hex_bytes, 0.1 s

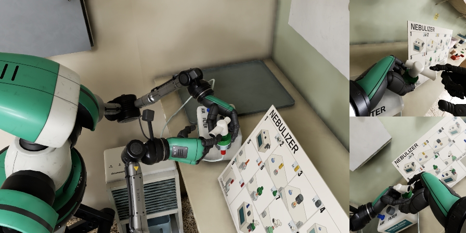R 40 672 735, 48 30 82, 86 1 -51, 44, tips 15 6 124, 15 87 125, 7 44 74, -10 40 66, -21 39 60. L 96 727 771, -9 60 -79, -99 -1 10, 24, tips 15 -19 124, 15 -72 125, 7 -45 63, -10 -42 56, -22 -42 51. Base. Camera 867, -4 64 77, 100 7 0

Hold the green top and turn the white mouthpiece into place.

8017DC8097B77F281C928800800800800800800800800800800800800800800800800800800800800800E80800800800800800800800800800800800800800800800800800800
